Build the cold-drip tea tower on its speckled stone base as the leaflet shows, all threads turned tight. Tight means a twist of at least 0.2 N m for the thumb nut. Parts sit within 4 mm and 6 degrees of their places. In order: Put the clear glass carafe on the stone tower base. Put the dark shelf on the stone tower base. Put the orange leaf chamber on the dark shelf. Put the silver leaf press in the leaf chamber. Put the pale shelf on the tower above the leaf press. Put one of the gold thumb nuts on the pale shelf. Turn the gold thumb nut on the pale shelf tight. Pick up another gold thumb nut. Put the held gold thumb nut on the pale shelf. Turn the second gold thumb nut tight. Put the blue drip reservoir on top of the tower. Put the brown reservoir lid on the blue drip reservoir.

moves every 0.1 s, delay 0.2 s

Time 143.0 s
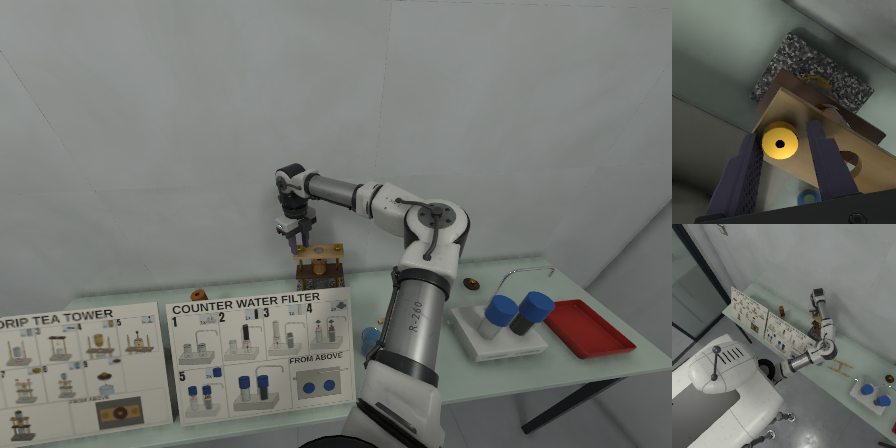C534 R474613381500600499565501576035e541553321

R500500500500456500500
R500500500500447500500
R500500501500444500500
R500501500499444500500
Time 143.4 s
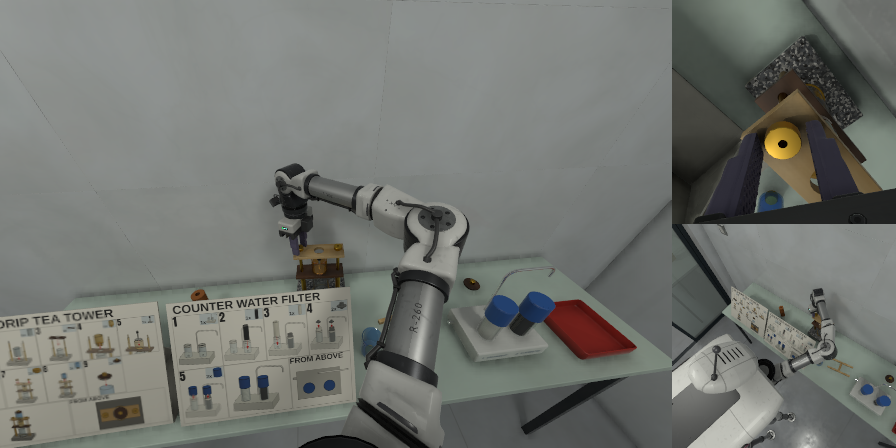C534 R474613381500600500521500598035e541556322

R500500500499444501500
R499500500499443501500
R500500501500443500500
R499500501500443500500
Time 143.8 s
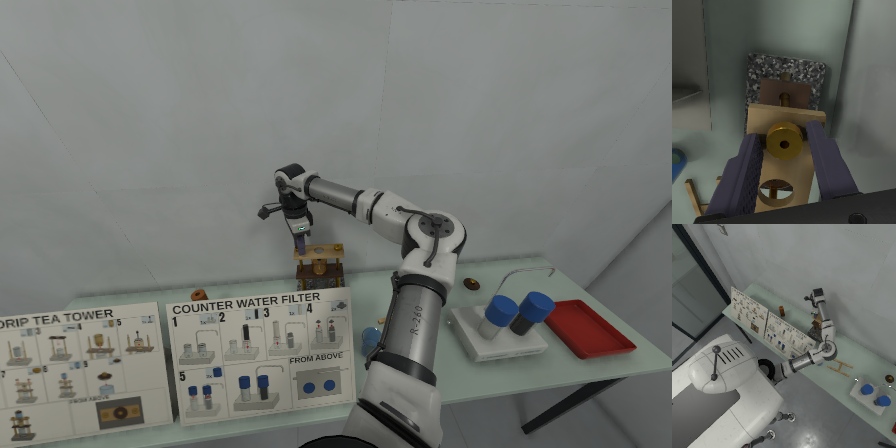C534 R474613381500600499442500581035e542560323

R499500500500444500500
R499500500500445501500
R500500500499451500500
R500500500500461500465
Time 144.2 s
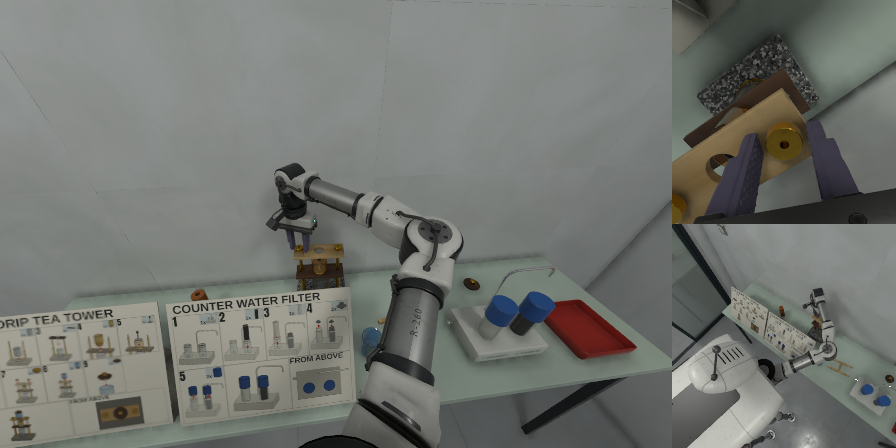C534 R473613381500600500401500511035e542564323

R499500500500478500500
hold
R500500500500499500500
hold
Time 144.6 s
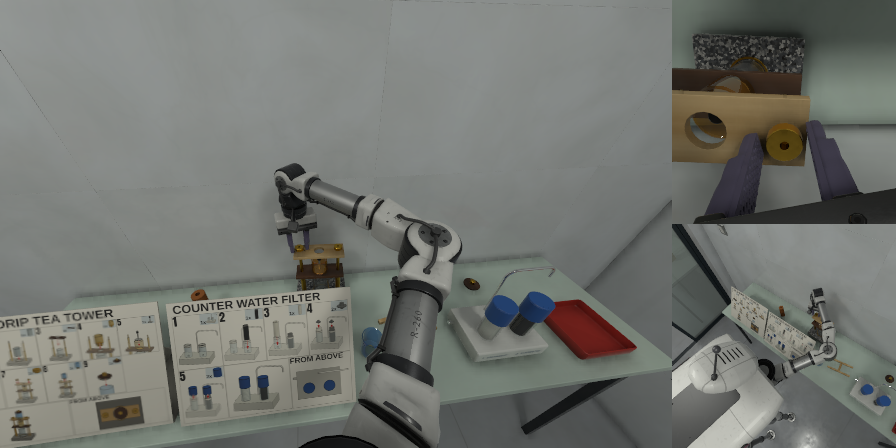C534 R473613381500600500406500465027e542565324

hold
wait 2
R501500500500515500500
R501500500500532500500
R501500500500545500500
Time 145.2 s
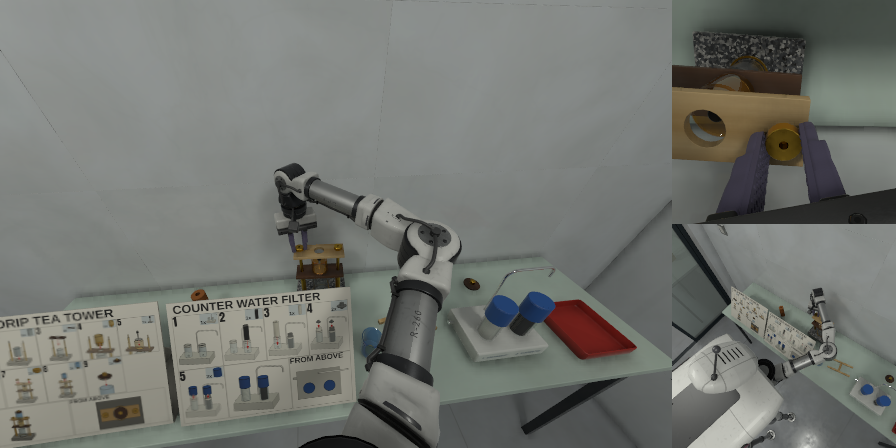C534 R473613381500600500406500467025e542565324

R501500500500552499500
R501500500500556499500
R501500500500557499500
R501500500500557499500
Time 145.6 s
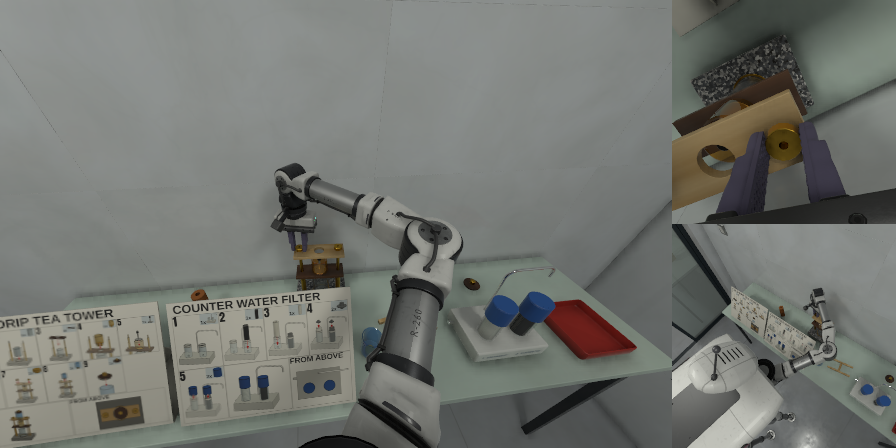C534 R473613381500600499406500534025e542562323

R501500500500556499500
R501500499500556499500
R501500499500557499500
R501500499500557499500
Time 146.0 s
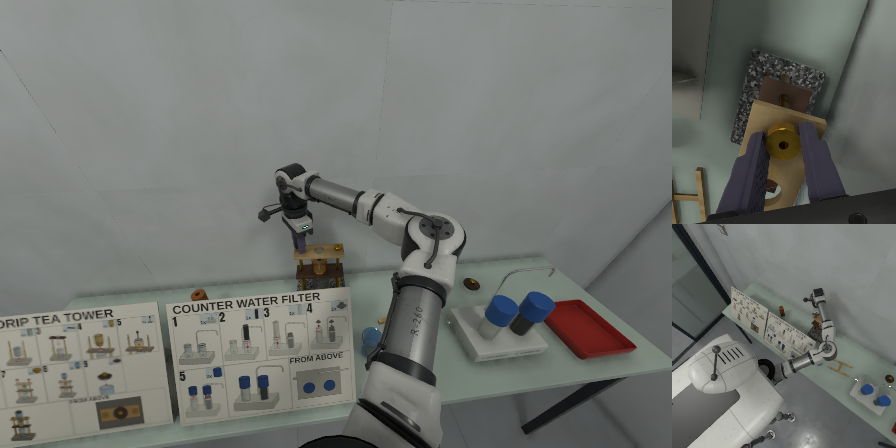C534 R473613381499600500462500593025e542559322

R501500499500555499500
R501500500500549499500
R501500500500539499510
R501500500499522499500e497491498
